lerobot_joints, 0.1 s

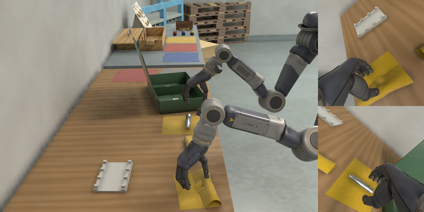R joints -23 41 16 92 -15 -95 1, 575 -116 952, -1 0 -100, 100 0 -1, 50, tips 15 14 124, 21 79 126, 4 79 125, -12 80 122, -28 81 109. L joints 43 60 -48 63 39 -88 9, 586 368 887, -31 -5 -95, -94 -14 31, 48, tips 15 -17 125, 21 -79 126, 4 -79 126, -14 -82 122, -29 -82 111. Torso joints 565. Base. Camera 621 1350 1542, 7 -92 -38, -100 -6 -4
{"right_j1.pos": -23.3, "right_j2.pos": 41.4, "right_j3.pos": 16.4, "right_j4.pos": 92.1, "right_j5.pos": -15.1, "right_j6.pos": -94.6, "right_j7.pos": 1.1, "right_grip.pos": 52, "right_thumb_x.pos": 15.3, "right_thumb_y.pos": 14.5, "right_thumb_z.pos": 124.3, "right_index_x.pos": 21.2, "right_index_y.pos": 79.3, "right_index_z.pos": 125.8, "right_middle_x.pos": 3.9, "right_middle_y.pos": 79.3, "right_middle_z.pos": 125.4, "right_ring_x.pos": -12.1, "right_ring_y.pos": 79.5, "right_ring_z.pos": 121.7, "right_little_x.pos": -27.8, "right_little_y.pos": 81.4, "right_little_z.pos": 109.4, "left_j1.pos": 43.0, "left_j2.pos": 59.8, "left_j3.pos": -48.4, "left_j4.pos": 62.7, "left_j5.pos": 39.5, "left_j6.pos": -87.5, "left_j7.pos": 8.8, "left_grip.pos": 50, "left_thumb_x.pos": 15.2, "left_thumb_y.pos": -16.6, "left_thumb_z.pos": 125.4, "left_index_x.pos": 21.5, "left_index_y.pos": -78.9, "left_index_z.pos": 126.4, "left_middle_x.pos": 3.6, "left_middle_y.pos": -79.5, "left_middle_z.pos": 126.1, "left_ring_x.pos": -14.1, "left_ring_y.pos": -81.9, "left_ring_z.pos": 122.1, "left_little_x.pos": -29.1, "left_little_y.pos": -81.9, "left_little_z.pos": 111.0, "t1.pos": 564.8, "forward.pos": 0.0, "left.pos": 0.0, "turn_left.pos": 0.0}

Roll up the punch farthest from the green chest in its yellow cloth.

{"right_j1.pos": -23.3, "right_j2.pos": 41.4, "right_j3.pos": 16.4, "right_j4.pos": 92.1, "right_j5.pos": -15.1, "right_j6.pos": -94.6, "right_j7.pos": 1.1, "right_grip.pos": 52, "right_thumb_x.pos": 15.4, "right_thumb_y.pos": 14.8, "right_thumb_z.pos": 124.3, "right_index_x.pos": 21.1, "right_index_y.pos": 79.4, "right_index_z.pos": 125.7, "right_middle_x.pos": 4.0, "right_middle_y.pos": 78.9, "right_middle_z.pos": 125.4, "right_ring_x.pos": -12.1, "right_ring_y.pos": 79.7, "right_ring_z.pos": 121.7, "right_little_x.pos": -26.9, "right_little_y.pos": 81.4, "right_little_z.pos": 109.2, "left_j1.pos": 44.3, "left_j2.pos": 58.3, "left_j3.pos": -48.3, "left_j4.pos": 65.5, "left_j5.pos": 38.5, "left_j6.pos": -85.8, "left_j7.pos": 9.2, "left_grip.pos": 66, "left_thumb_x.pos": 15.3, "left_thumb_y.pos": -6.8, "left_thumb_z.pos": 124.1, "left_index_x.pos": 20.2, "left_index_y.pos": -86.7, "left_index_z.pos": 125.0, "left_middle_x.pos": 3.6, "left_middle_y.pos": -85.5, "left_middle_z.pos": 125.1, "left_ring_x.pos": -12.1, "left_ring_y.pos": -85.8, "left_ring_z.pos": 121.4, "left_little_x.pos": -27.1, "left_little_y.pos": -87.9, "left_little_z.pos": 109.0, "t1.pos": 564.8, "forward.pos": -0.2, "left.pos": -0.2, "turn_left.pos": 0.0}
